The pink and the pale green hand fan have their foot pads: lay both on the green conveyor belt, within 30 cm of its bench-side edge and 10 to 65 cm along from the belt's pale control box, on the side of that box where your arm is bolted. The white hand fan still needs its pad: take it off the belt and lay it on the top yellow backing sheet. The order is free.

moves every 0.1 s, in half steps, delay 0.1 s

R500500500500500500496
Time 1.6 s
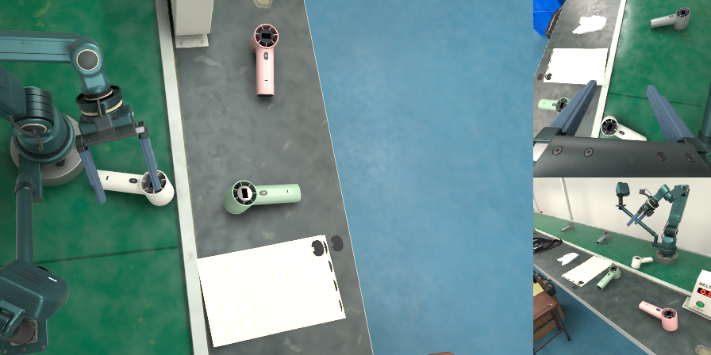C570 R477754327526573437404514477080

R505502507502500499500
R512508519503500497497
R527516543509498492500
R543526569514496487496
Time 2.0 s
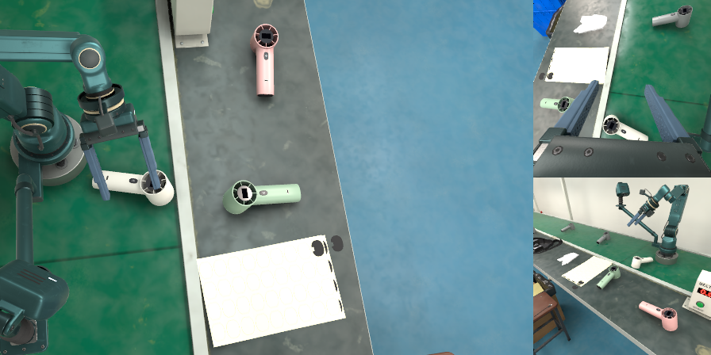C570 R478755329527574438404515477073

R557534591521496482500
R568538606526496480500
R571542615530494478500
R573542619534494479500
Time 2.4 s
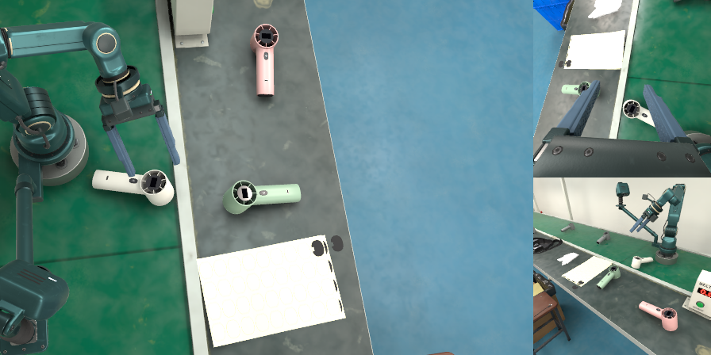C570 R488760344535577447406527477069

R574544621538494482500
R573544623539496485500
R573544623541496489500
R574544625542496491500
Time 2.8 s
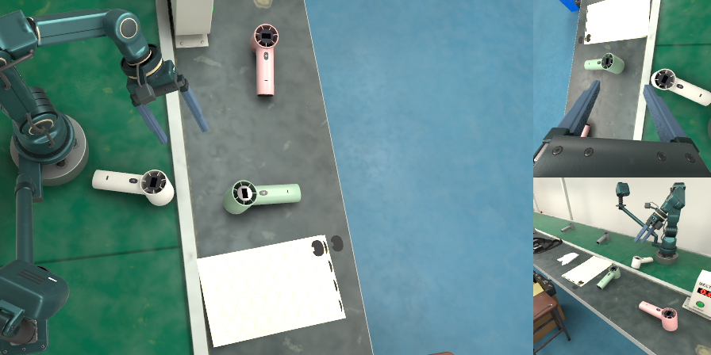C570 R500768363544582463410540482069

R573544623543498493500
R571544624544498496500
R571542624542498501500
R570542622541498504500
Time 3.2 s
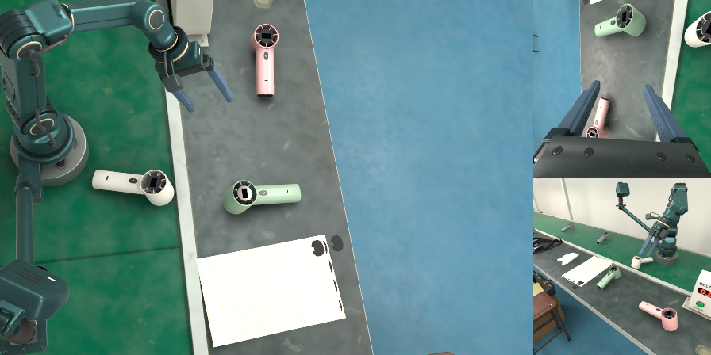C570 R512775383547587483412546491069

R570542622538500508500
R569542620536500508500
R569544620533500512500
R570546616530500513500
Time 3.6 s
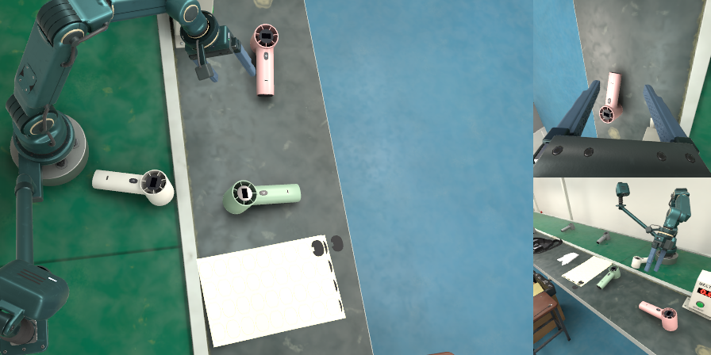C570 R523782403543590502410543501069

R564548607527500512500
R557548591523500512500
R545542570517500510500
R532534545511500506500
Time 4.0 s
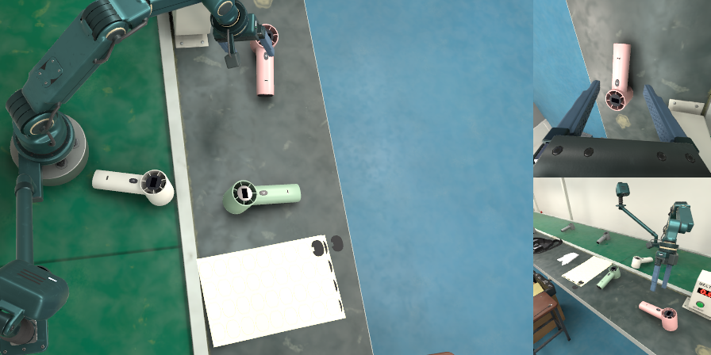C570 R533790420536592514407535507069

R520524526508500503500
hold
hold
hold
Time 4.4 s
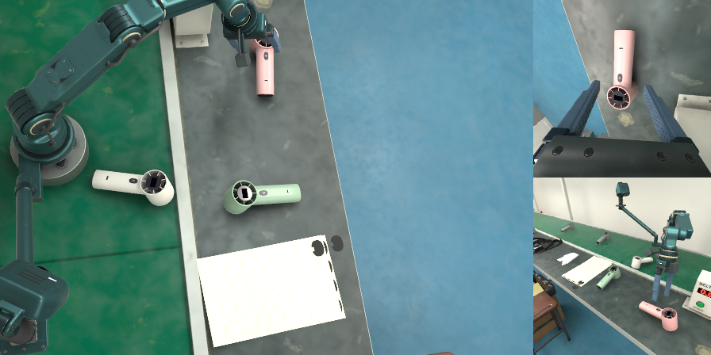C570 R537794425534592518406533509069

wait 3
R503510501
R508522503498498501500
R516542506497496499500
R521558508497494499500
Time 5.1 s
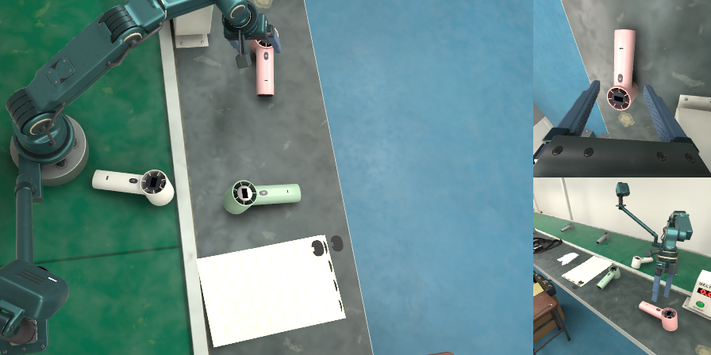C570 R537795425534592518406533509069

R524566511
R522566510499496498500
R519554509
R514540507
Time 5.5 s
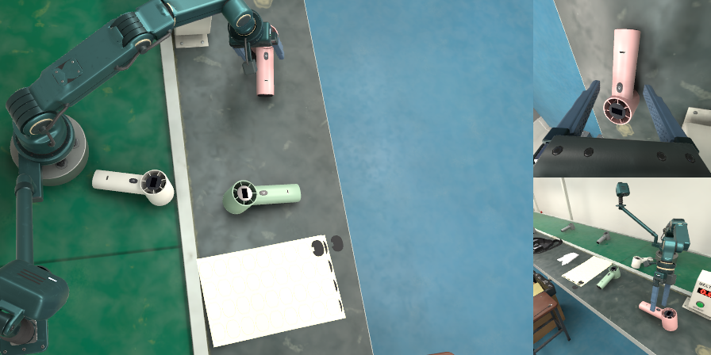C570 R541805426534592518406533506069

R511526504500500500500
R506516504
hold
hold
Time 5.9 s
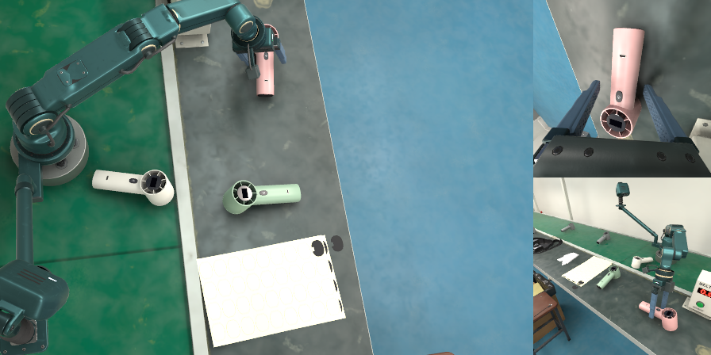C570 R543811427534592518406534505069

hold
R500500500500500500460
R500500500500500500460
R500500500500500500460
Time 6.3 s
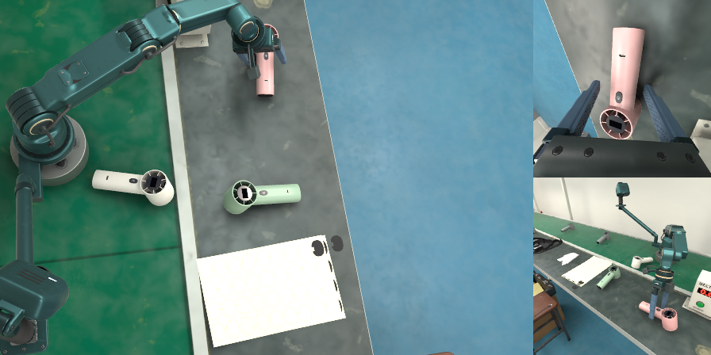C570 R543811428534592518406534505067

R500500500500500500462
hold
hold
R499486498
R497470499
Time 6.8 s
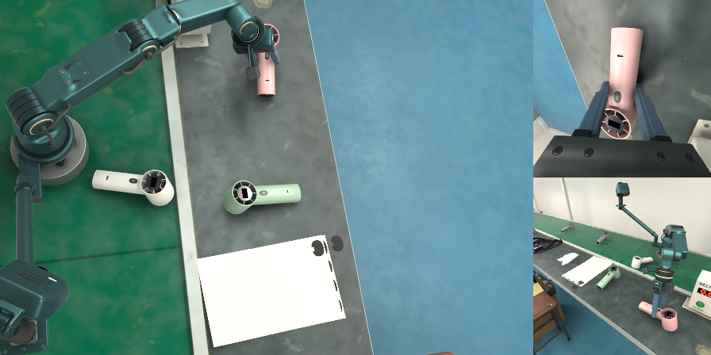C570 R543811428534592518406534505038

R491442495
R486424493
R483426490
R483442492
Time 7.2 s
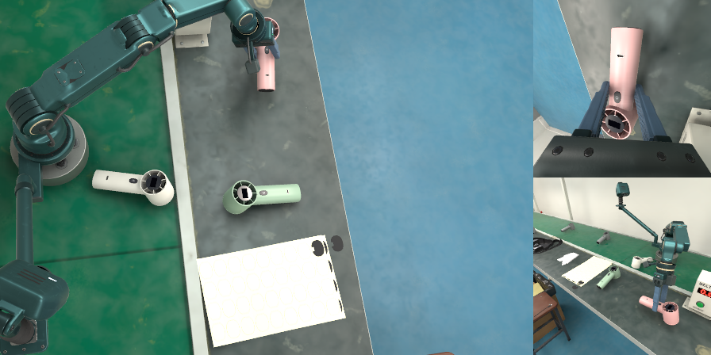C570 R541802427534592518406534505038

R489466494
hold
hold
hold
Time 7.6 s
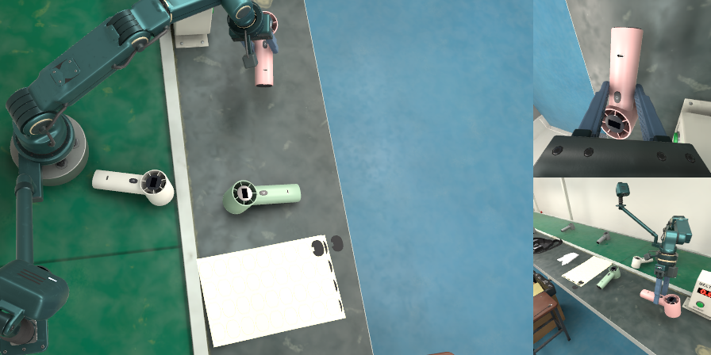C570 R540796426534592518406534505038

hold
R494494487500504500500
R487490469500510500500
R475482443500520500500
R464476422500528500500
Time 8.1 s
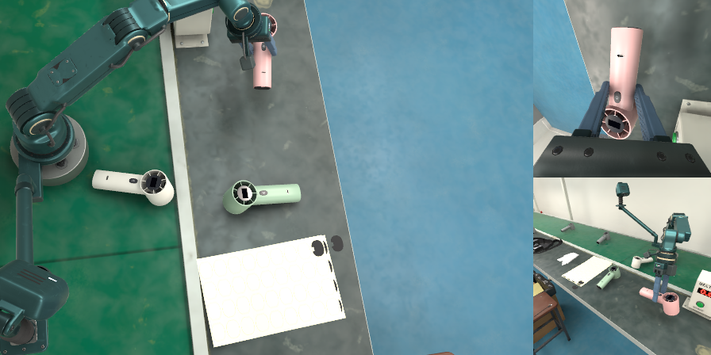C570 R538795423535592517406534508038

R455472400499538503500
R448472385499544503500
R442474377499550503500
R440476371499554503500
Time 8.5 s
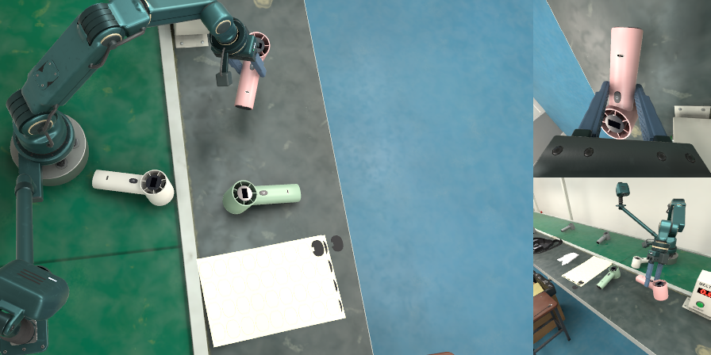C570 R531791407537592509410533528038

R438478368499556503500
R438482368499558503500
R438486366499560503500
R436488367499562503500
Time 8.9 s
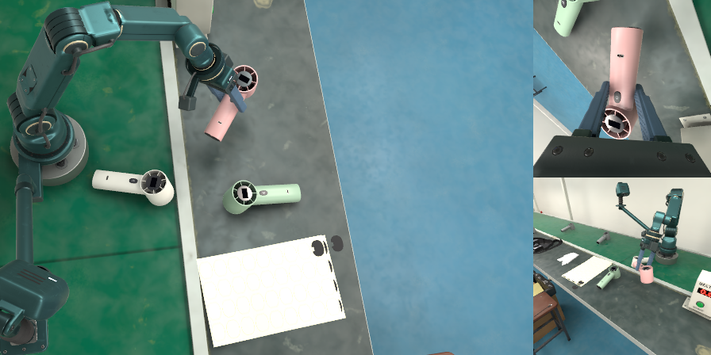C570 R521787385538593498423533555038

R436492367498564501500
R436494367498564501500
R436498367498564501500
R436502367499564503500
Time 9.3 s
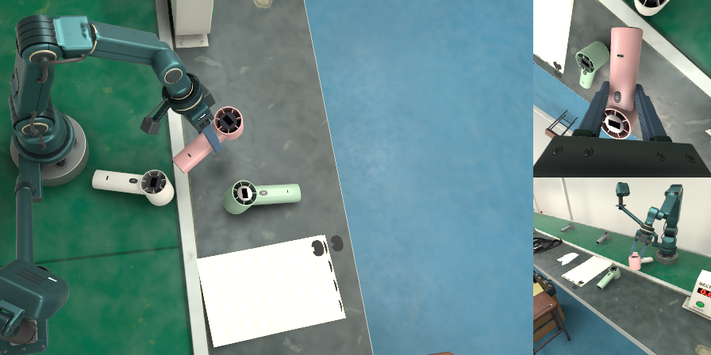C570 R510786363534593485447532578038

R436506367499564503500
R434508367498564501500
R434512367498564501500
R435516369498562501500
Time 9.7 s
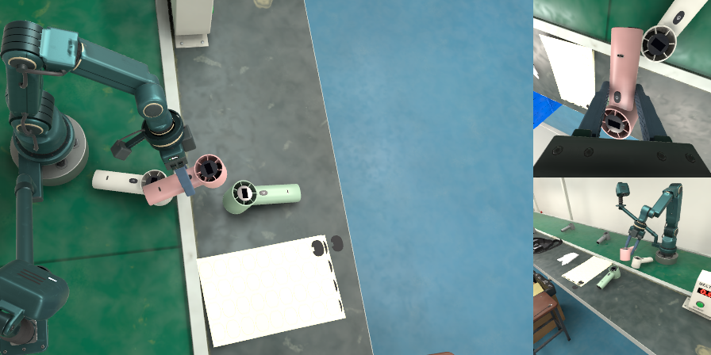C570 R500787341526593474478532592038

R435520369496562502500
R433522370496560502500
R436528371496558502500
R436534373498556501500
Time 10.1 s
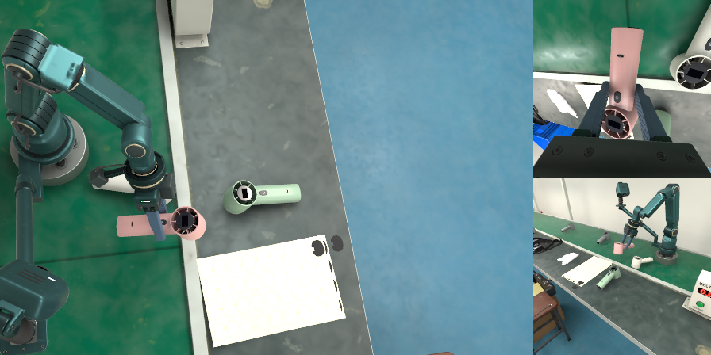C570 R489790320515593466511532594038

R438546376498554501500
R440556382498550501500
R448568400496542502500
R460576423496532502500
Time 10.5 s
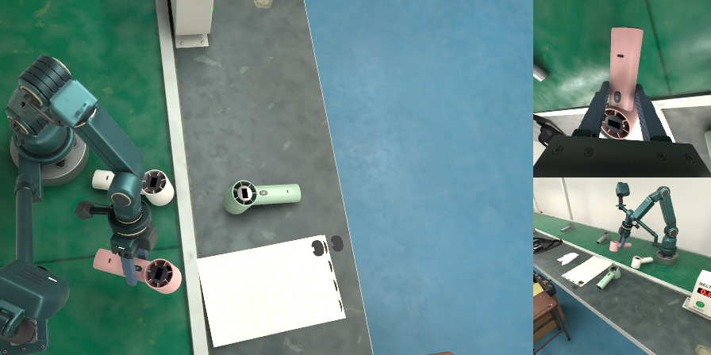C570 R479798301505593463538532587038

R476570454497520499500
R488558477
R497538493
R499526498500500500531
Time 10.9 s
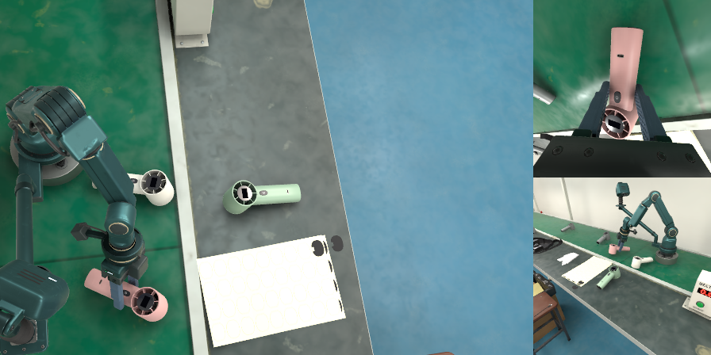C570 R474809293500592462548533581038

hold
hold
R500502500
hold
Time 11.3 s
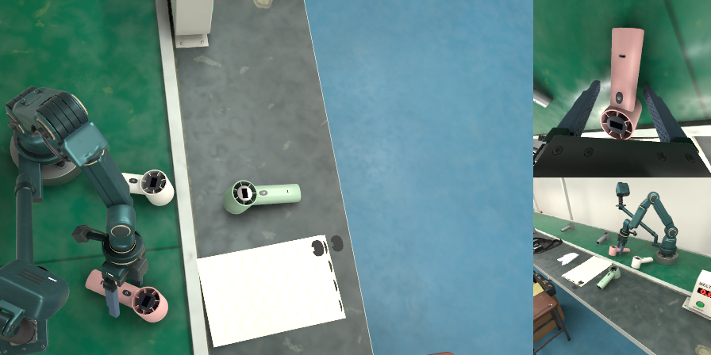C570 R474812293500592462547533581069

hold
hold
hold
hold
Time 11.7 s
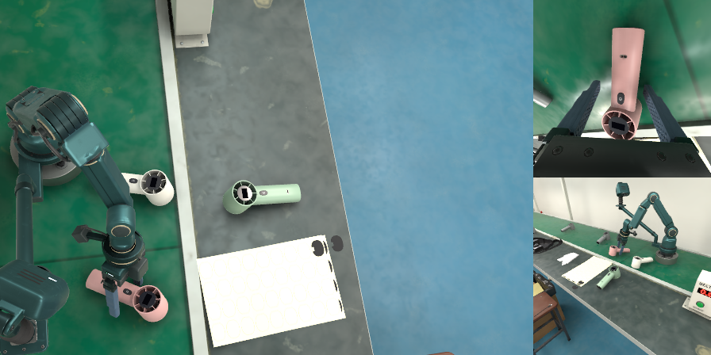C570 R474812293500592462547533581069

hold
R500486504
R501470513
R499444529501500502500
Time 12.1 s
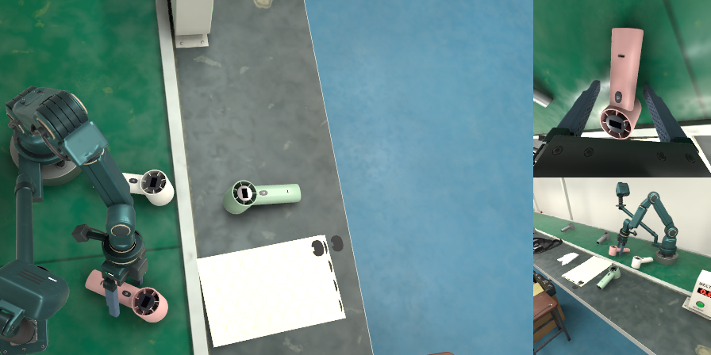C570 R474811293500592462548533581069

R501428548506498504500
R501424578511494506500
R502434606519492509500
R503454627522490515500
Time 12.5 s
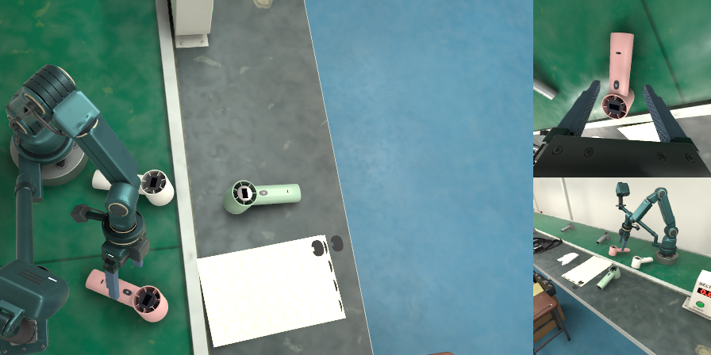C570 R475799302499593464546532583069

R503472638521488519500
R503488643519488524500
R501496643516488526500
R500500642512488528500
